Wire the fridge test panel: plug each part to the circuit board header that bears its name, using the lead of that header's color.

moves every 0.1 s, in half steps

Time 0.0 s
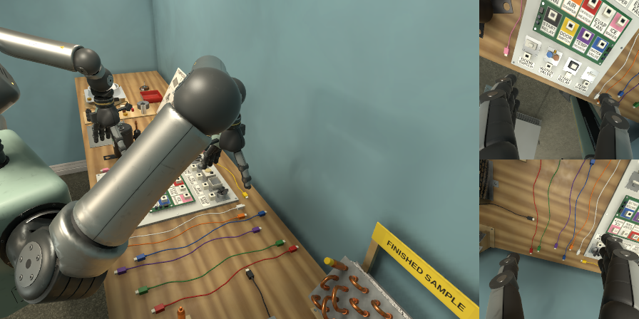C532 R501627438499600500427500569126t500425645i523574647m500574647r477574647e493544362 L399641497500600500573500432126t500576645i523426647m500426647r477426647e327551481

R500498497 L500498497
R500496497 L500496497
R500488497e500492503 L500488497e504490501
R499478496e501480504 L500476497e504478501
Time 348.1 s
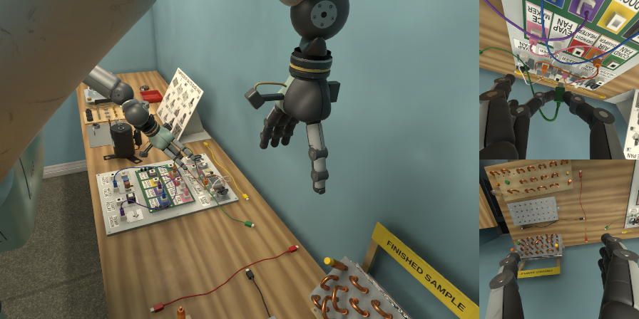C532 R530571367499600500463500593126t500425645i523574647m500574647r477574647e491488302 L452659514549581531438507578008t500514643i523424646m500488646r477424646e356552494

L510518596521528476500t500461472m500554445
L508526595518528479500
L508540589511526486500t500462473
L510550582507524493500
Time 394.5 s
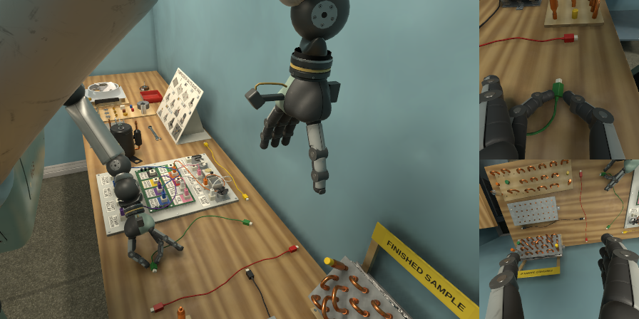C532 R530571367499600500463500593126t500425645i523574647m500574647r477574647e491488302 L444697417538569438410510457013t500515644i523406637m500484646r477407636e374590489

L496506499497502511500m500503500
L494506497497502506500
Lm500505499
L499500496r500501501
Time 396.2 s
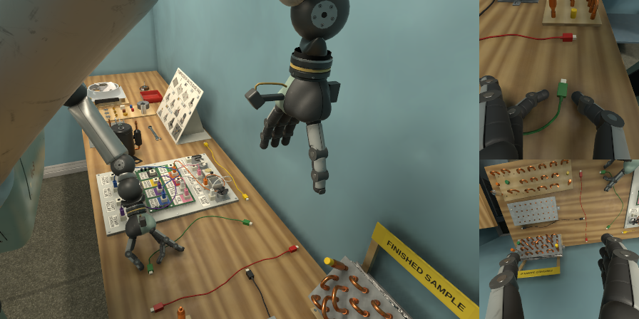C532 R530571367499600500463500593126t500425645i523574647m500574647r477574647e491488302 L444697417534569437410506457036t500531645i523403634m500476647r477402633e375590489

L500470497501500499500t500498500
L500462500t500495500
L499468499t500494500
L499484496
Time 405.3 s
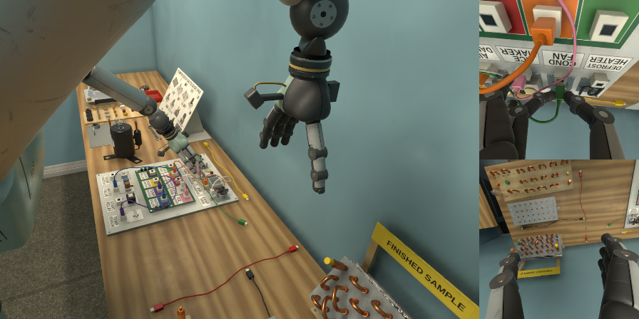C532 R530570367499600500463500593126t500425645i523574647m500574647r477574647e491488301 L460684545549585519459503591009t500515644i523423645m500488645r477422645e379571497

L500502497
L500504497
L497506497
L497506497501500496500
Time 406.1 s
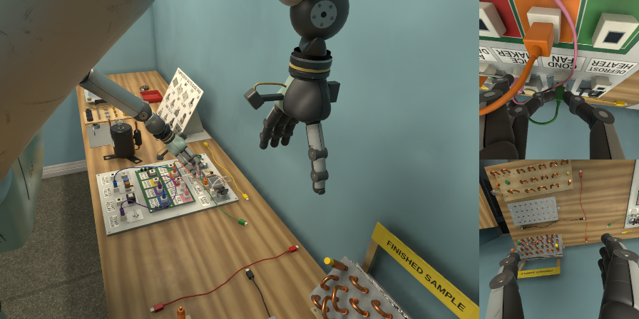C532 R530570367499600500463500593126t500425645i523574647m500574647r477574647e491488302 L460686545556580520459505591008t500514643i523423645m500488644r477422645e378574496

Lt500464476m500550457
Lt500461471m500552450
L499510496499500501500t500462472
hold
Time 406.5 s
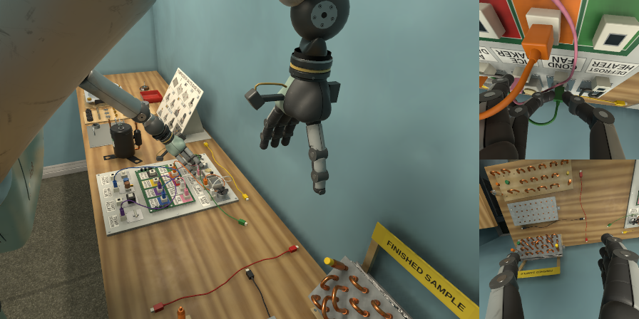C532 R530571367499600500463500593126t500425645i523574647m500574647r477574647e491488302 L460686545557580520459506591008t500513642i523423645m500487644r477422645e377574496

Lm500553451
hold
L497504497
L496500496
L497498497
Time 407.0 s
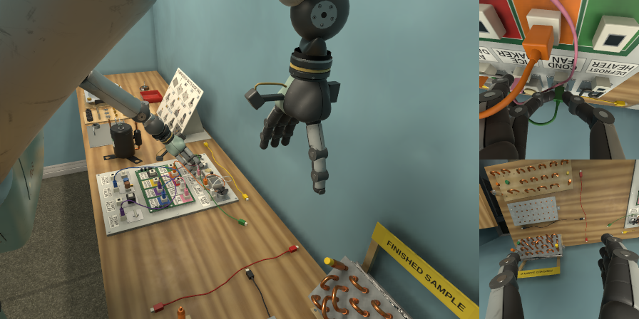C532 R530571367499600500463500593126t500425645i523574647m500574647r477574647e491488302 L460686545557580520460506591008t500513642i523423645m500487644r477422645e377574496

L497496497
hold
hold
L497502497
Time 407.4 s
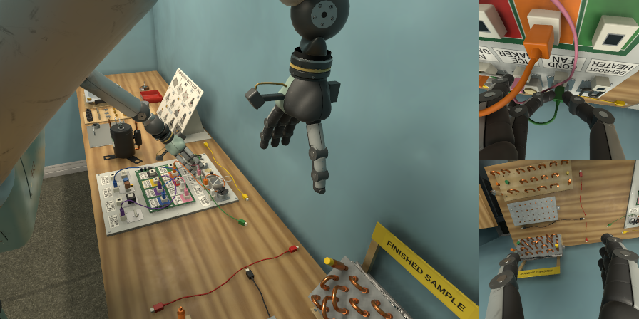C532 R530571367499600500463500593126t500425645i523574647m500574647r477574647e491488302 L460686545557580520460506591008t500513642i523423645m500487644r477422645e377573496

L497506497
L497508497
L497510497
L497510497
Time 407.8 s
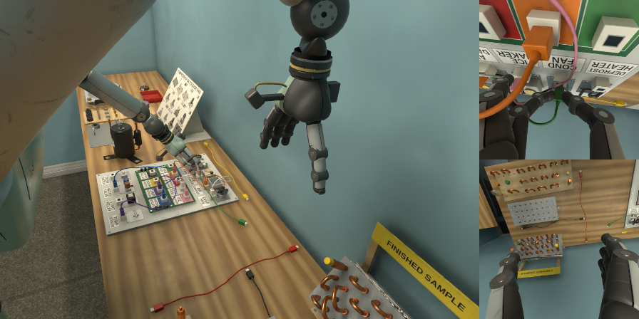C532 R530571367499600500463500593126t500425645i523574647m500574647r477574647e491488302 L460686545557580520460506591008t500513642i523423645m500487644r477422645e377574496

L497510497
hold
hold
L497502497
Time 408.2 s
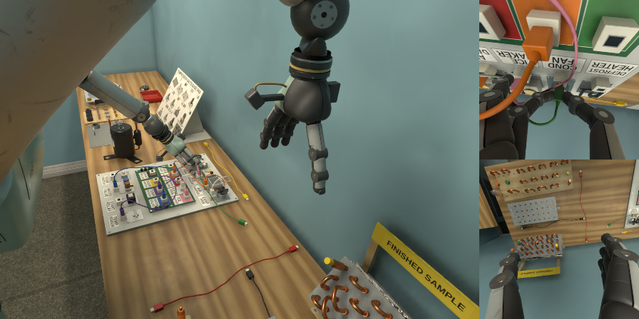C532 R530571367499600500463500593126t500425645i523574647m500574647r477574647e491488302 L460686545557579520460506591008t500513642i523423645m500487644r477422645e377574496

L497496497
L499492499
L499490499
L500492497496500510500
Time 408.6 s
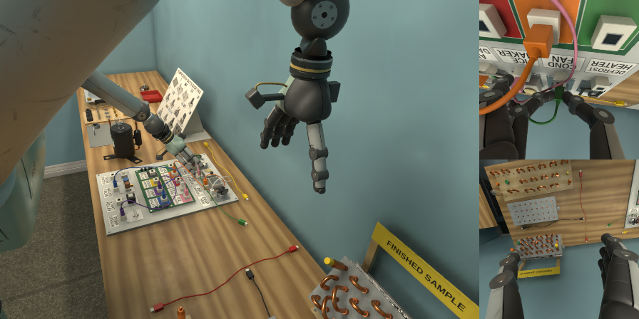C532 R530571368499600500463500593126t500425645i523574647m500574647r477574647e491488302 L459686546557580520460506591008t500513642i523423645m500487644r477422645e376573496

L504492499492500517500t500466477i500501501m500550458r500502501
L506494500492500520500t500470482i500505502m500545466r500506503
L504496501492500517500t500475487i500507503m500540474r500507503
L501500499495502511500t500480491m500533481
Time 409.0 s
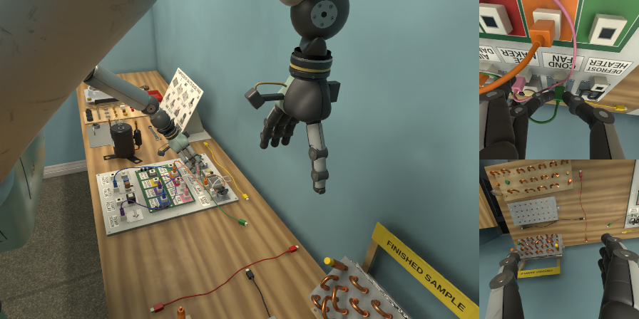C532 R530571367499600500463500593126t500425645i523574647m500574647r477574647e491488301 L460685546547587516459506591008t500513642i523425646m500487645r477425647e382573496

L500502497t500482492i500501500m500530484r500501500
L497506497500500500500i500497499r500497498
L497508497t500477488i500495498m500535478r500495498
L497512497t500473485m500541472
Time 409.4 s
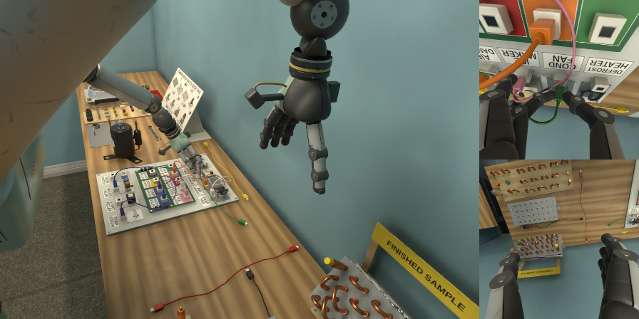C532 R530570367499600500463500593126t500425645i523574647m500574647r477574647e491488301 L460685546545588514459507591009t500514643i523426647m500487645r477426646e383573496

L499514499t500469481i500497499m500545466r500497499
Lt500466477m500549459r500498499
L497512497t500463474m500552453
Lt500462472i500499500m500553449
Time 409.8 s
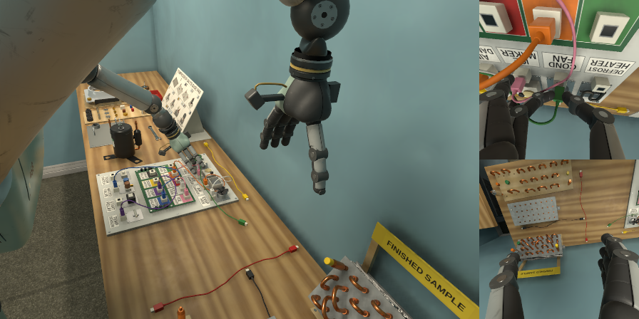C532 R530571367499600500463500593126t500425645i523574647m500574647r477574647e491488302 L461686546545588514459507591008t500513642i523423645m500487645r477423645e384574496

Lt500463473
hold
hold
L496504496
L496498496
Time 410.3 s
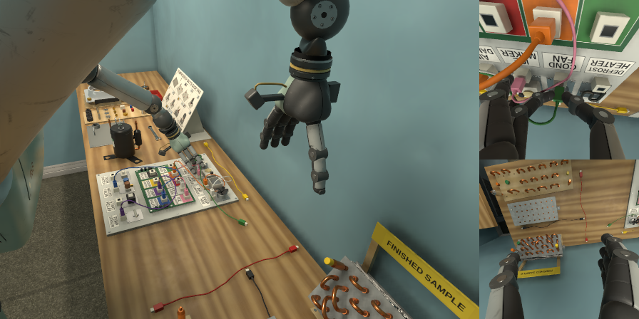C532 R530571367499600500463500593126t500425645i523574647m500574647r477574647e491488302 L460686546545588514459507591008t500513642i523422645m500487645r477423645e384573496

L497496497
L497494497
L496494496504494496500
L496496493506488491500t500465476i500501500m500552453
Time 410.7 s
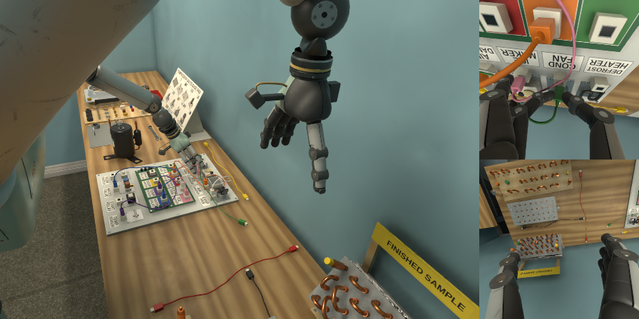C532 R530571368499600500463500593126t500425645i523574647m500574647r477574647e491488301 L460685546545588515458506590008t500513642i523422645m500487645r477423645e382573496

L496496493506486491500t500469481i500503501m500548461r500504502
L496498496504490493500t500473485i500505502m500543469r500507503
L499502496503494494500t500478489i500506502m500537476r500507503
L500504497t500483493i500504501m500530484r500503501
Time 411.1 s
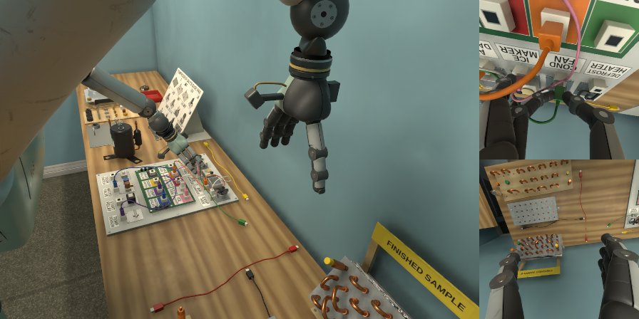C532 R530570367499600500463500593126t500425645i523574647m500574647r477574647e491488301 L460685545549585521451506587008t500513643i523427647m500487645r477428647e379573496

L500506497t500482492i500499500r500498499
L500508497t500477488i500496498m500536478r500496498
L497512497t500473485i500495498m500541472r500495498
L497514497t500469481m500545466
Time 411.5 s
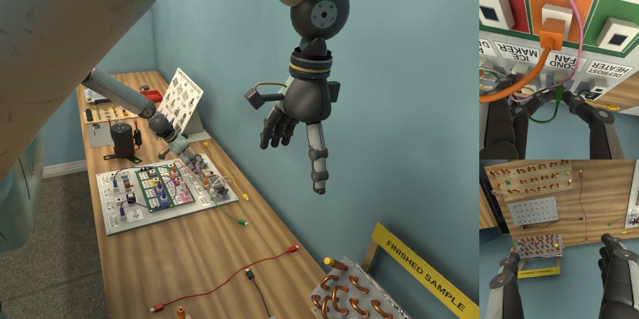C532 R530571367499600500463500593126t500425645i523574647m500574647r477574647e491488302 L460686546549584522451506587009t500514643i523425646m500487645r477425646e379573496

Lt500466477m500549459r500497499
Lt500463474m500552452
L496512496t500462473m500553449
Lt500463473i500499500
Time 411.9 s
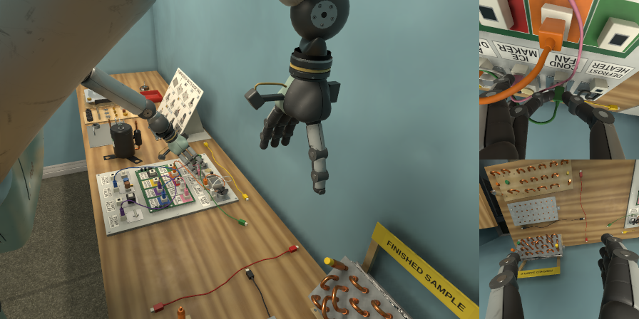C532 R530571367499600500463500593126t500425645i523574647m500574647r477574647e491488302 L460686546550584522451506587008t500513642i523424646m500487645r477423645e379573496

hold
hold
L496504496
L496498496
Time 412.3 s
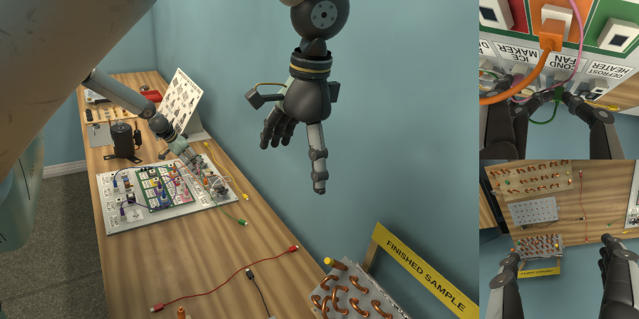C532 R530571367499600500463500593126t500425645i523574647m500574647r477574647e491488302 L460686545549584522451506587008t500512642i523422645m500487645r477423645e379573496

L497496497
L497494497500502500500
L494494497503514497500
L494496497503526494500t500467478i500502500m500551456r500501500
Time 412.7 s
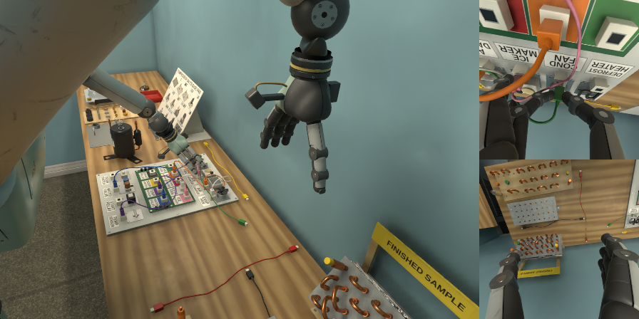C532 R530571367499600500463500593126t500425645i523574647m500574647r477574647e491488302 L460686545551584520455506589008t500512642i523422645m500487645r477423645e378573496

L494496497501526493500t500471483i500504502m500546465r500505502
L496498499501522493500t500476488i500506502m500541473r500507503
L499500499t500480491i500505502m500534481
L499504499500504497500t500482492i500501500m500530484r500501500
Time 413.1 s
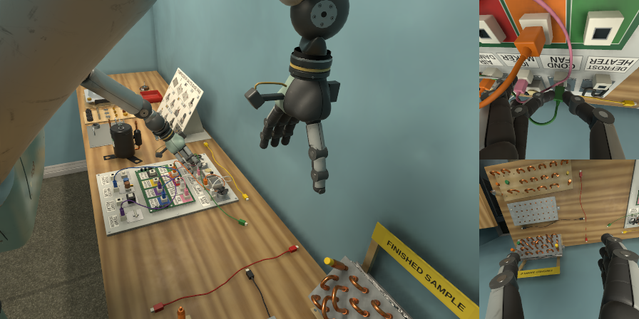C532 R530571367499600500463500593126t500425645i523574647m500574647r477574647e491488301 L459686546556582512469507595009t500514643i523428647m500487645r477427647e378574496

L497506497t500477489i500497499m500536478r500498499
L499510496t500473485i500496498m500541472r500497499
L499512496t500469481i500496498m500545465r500497499
L497514494t500466478m500549459
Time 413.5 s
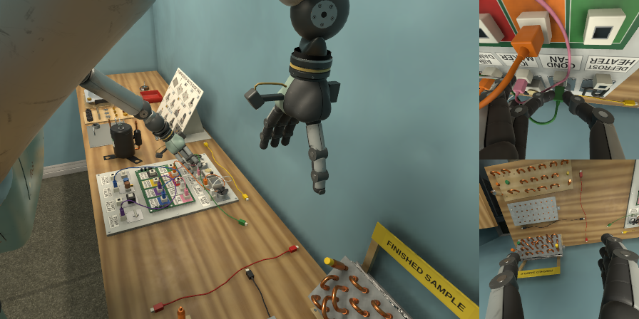C532 R530570367499600500463500593126t500425645i523574647m500574647r477574647e491488302 L460686546558581512469507595009t500514643i523425646m500487645r477425646e379575496

Lt500463474i500498499m500552452
Lt500462472m500553449r500499499
hold
hold
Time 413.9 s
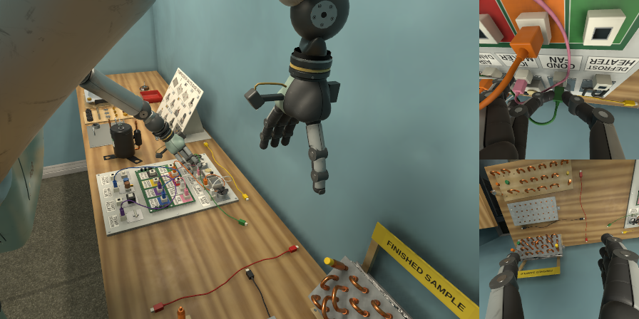C532 R530571367499600500463500593126t500425645i523574647m500574647r477574647e491488302 L459686546558581512470507595008t500512642i523423645m500487645r477423645e379575496

L497506494
L497500494500500503500
L501498496502494507500
L503496494502488510500
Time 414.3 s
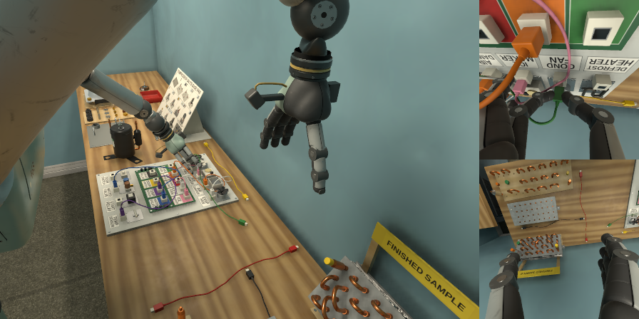C532 R530571367499600500463500593126t500425645i523574647m500574647r477574647e491488302 L460686546556582513468506595008t500512642i523423645m500487645r477423645e379574496

L501494493502488510500
L503496494502490507500
L501500496501494501500t500466478i500501501m500551457r500501501
L499504496503498497500t500471482i500506502m500546465r500506502
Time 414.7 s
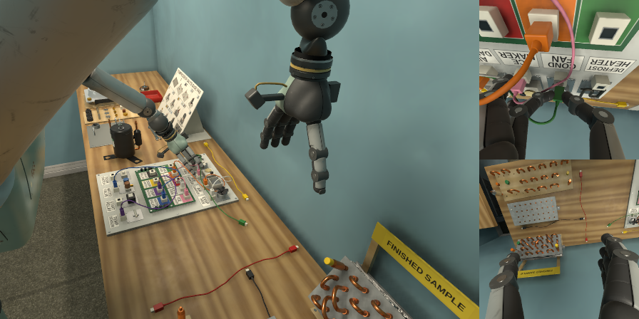C532 R530571367499600500463500593126t500425645i523574647m500574647r477574647e491488301 L460686545551584518461504592008t500512642i523423645m500487645r477423645e379573496

L496508496503500491500t500475487i500507503m500541473r500507503
L494512497501500487500t500479489i500504502m500536478r500504502
L491516497498500487500t500474486i500499500m500541472r500499500
L493518499498500490500t500470482i500496498m500546465r500497499
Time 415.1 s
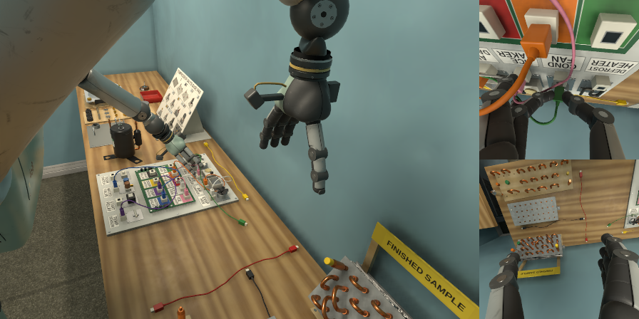C532 R530570367499600500463500593126t500425645i523574647m500574647r477574647e491488302 L460686545557580519461505592008t500513642i523428648m500487645r477428647e377574495

L494522497499500496500t500467478i500496498m500550459r500496498
L496524499t500464474i500496498m500553452
L494524497499500501500t500463473m500554449
hold
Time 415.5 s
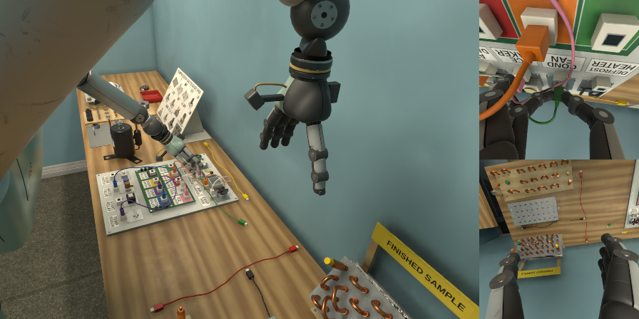C532 R530571367499600500463500593126t500425645i523574647m500574647r477574647e491488302 L460686546560577519461508592008t500512641i523424645m500486645r477424646e377576495

Lr500499500
hold
hold
L496512496e510498501
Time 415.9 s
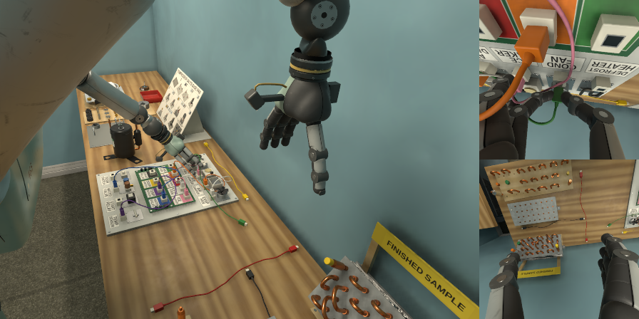C532 R530571367499600500463500593126t500425645i523574647m500574647r477574647e491488302 L459686546561577519461508592008t500511641i523423645m500486645r477423645e377576495

L496502496499500504500
L501498496499500510500
L506494497499500516500
L506492497500500517500
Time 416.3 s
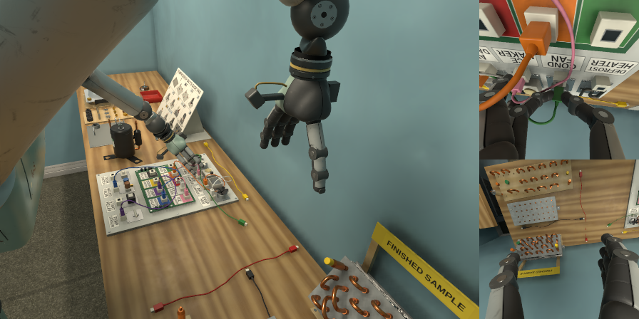C532 R530571368499600500463500593126t500425645i523574647m500574647r477574647e490488302 L460686546554582518461506592008t500511641i523423645m500486645r477423645e378573496

L506494494502500513500
L503498494t500468479i500501501m500551456r500502500
L499502496501502499500t500472484i500505502m500547465r500505502
L496506499503500491500t500476488i500507503m500542473r500506502
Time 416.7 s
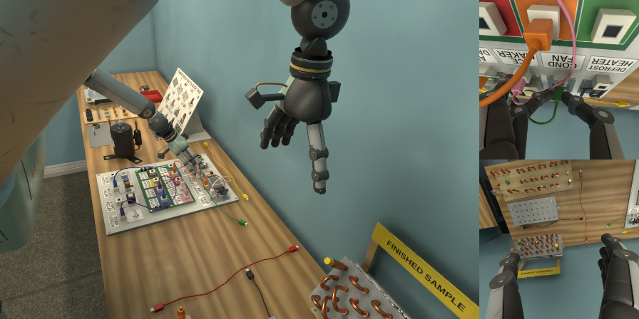C532 R530571367499600500463500593126t500425645i523574647m500574647r477574647e490488302 L461686546552583519461504592008t500512642i523426646m500486645r477425646e380573496

L493510499501500487500t500481492i500505502m500535480
L493514499498500487500t500477488i500499500m500540474r500501500
L494516500498500490500t500473484i500496499m500544468r500497499
L496516499t500469480i500495498m500548461r500496499
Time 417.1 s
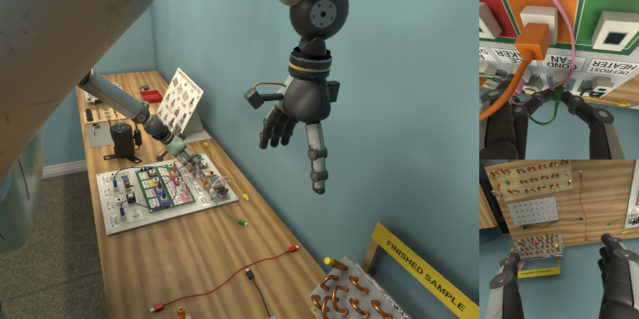C532 R529570367499600500463500593126t500425645i523574647m500574647r477574647e491488302 L460687546559578519462507592008t500512642i523427647m500486646r477427647e378575495

L496514499499500499500t500466477m500552455r500496499
Lt500463473m500554448
L497512497i500498499r500499499
Lt500464474
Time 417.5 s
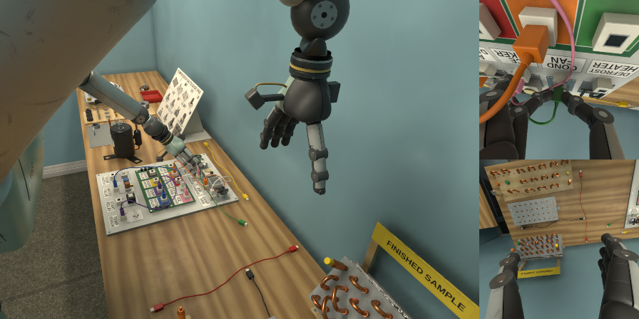C532 R530571367499600500463500593126t500425645i523574647m500574647r477574647e491488302 L460687546560578518462508592008t500511641i523423645m500486645r477423646e378575495

hold
hold
L497506497500500506500
L497502497503500508500
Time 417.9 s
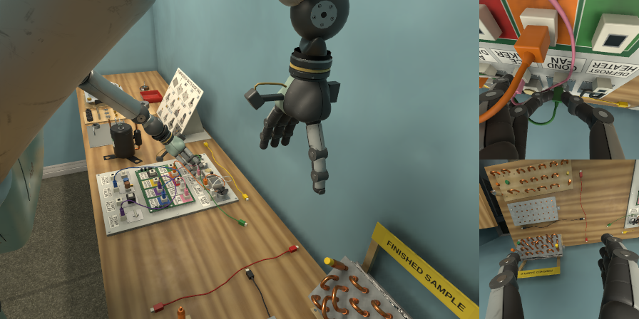C532 R530571367499600500463500593126t500425645i523574647m500574647r477574647e491488302 L460687546559578518462508592008t500511641i523423645m500486645r477423645e378575495

L499502499503496506500
L497504500501494501500
L496504499500494500500
L496504499500494500500
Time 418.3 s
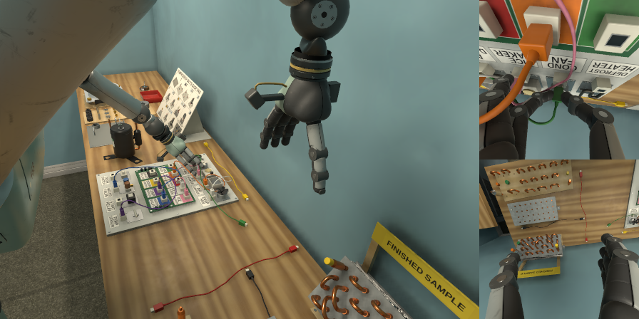C532 R530571367499600500463500593126t500425645i523574647m500574647r477574647e490488302 L460687546558579521459506591008t500511641i523423645m500486645r477423645e378574496

L497504497
L499506496
L499506496500504500500
L499506496500508500500
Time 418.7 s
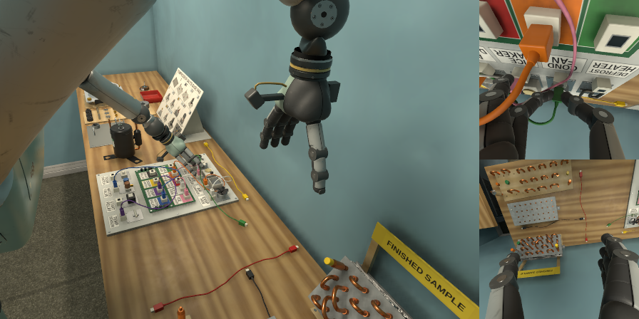C532 R530571367499600500463500593126t500425645i523574647m500574647r477574647e491488302 L460687546558579521459506591008t500511641i523423645m500486645r477423645e378575496

L499506496500510500500
L497506497500510497500
L496508499
L496508499
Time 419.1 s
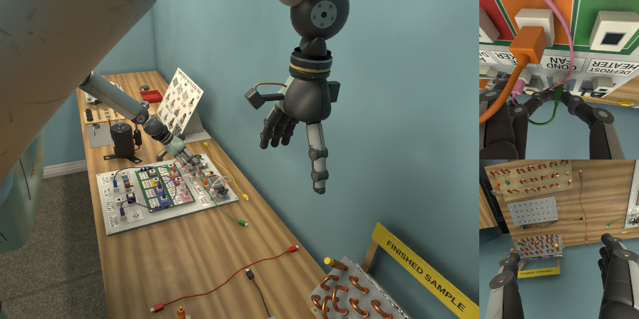C532 R530571367499600500463500593126t500425645i523574647m500574647r477574647e491488302 L460687546561578517465507593008t500511641i523423645m500486645r477423645e378575495

L496508499499496501500
L496508499499492501500
L496508499500492503500
hold
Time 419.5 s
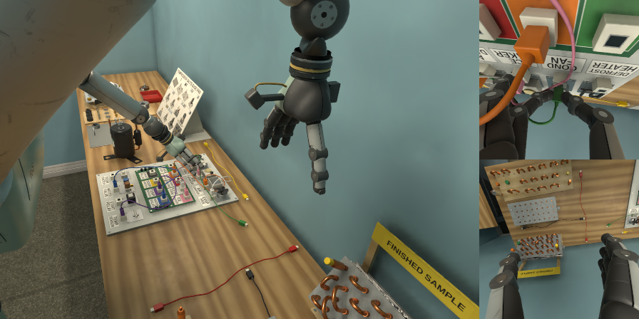C532 R530571367499600500463500593126t500425645i523574647m500574647r477574647e491488302 L460687546560578519461507592008t500511641i523423645m500486645r477423645e378575495

hold
L496510499500500500500
hold
hold
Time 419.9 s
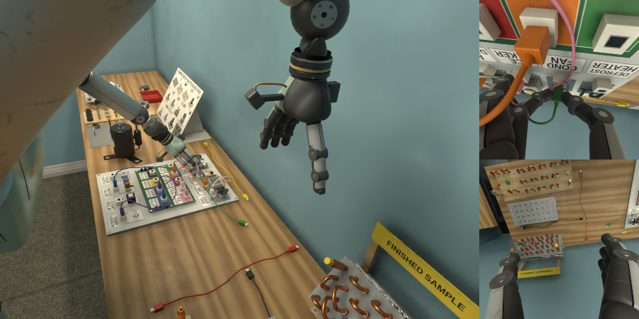C532 R530571367499600500463500593126t500425645i523574647m500574647r477574647e491488302 L460687546560578519461508592008t500511641i523423645m500486645r477423645e378575495

hold
L497516500496500501500
L496524501493500499500
L496528501
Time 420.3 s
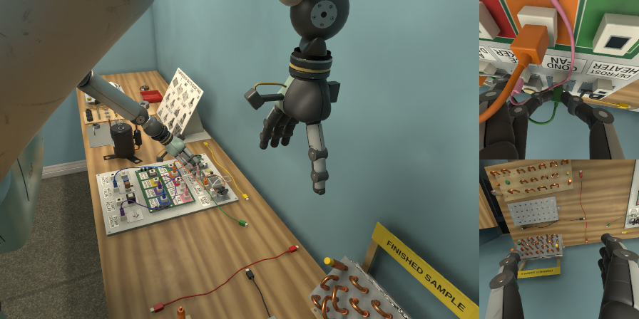C532 R530570367499600500463500593126t500425645i523574647m500574647r477574647e491488302 L460687546561577517461510592007t500511641i523423645m500485645r477423645e379577495

L496530499
hold
L497528497
hold
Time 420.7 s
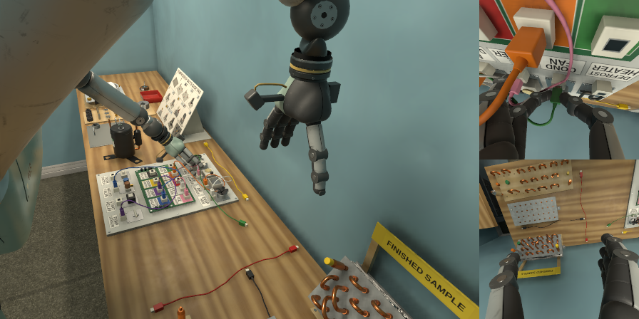C532 R530571366499600500463500593126t500425645i523574647m500574647r477574647e491488302 L460688547562577517461511592007t500509640i523423645m500484646r477423645e379578495

Lt500468477
hold
hold
L496510496
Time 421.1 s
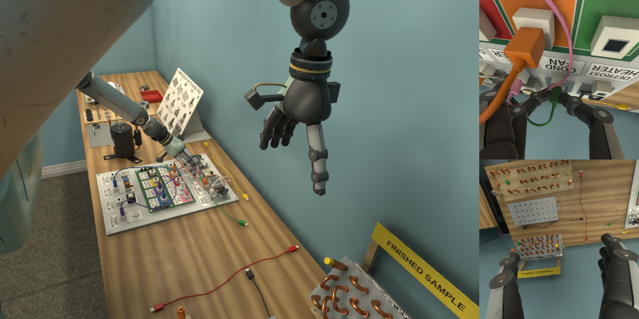C532 R530571367499600500463500593126t500425645i523574647m500574647r477574647e491488302 L460688547562577517462511592007t500508639i523423645m500483646r477423645e379578495

L497496494
L497492497
L497492497
hold
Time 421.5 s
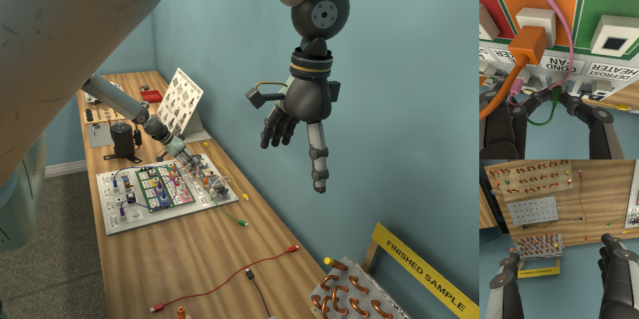C532 R530571368499600500463500593126t500425645i523574647m500574647r477574647e490488302 L460688546561578516462511592007t500509639i523423645m500483646r477423645e378576495

hold
L497494497500500500500
hold
hold
hold
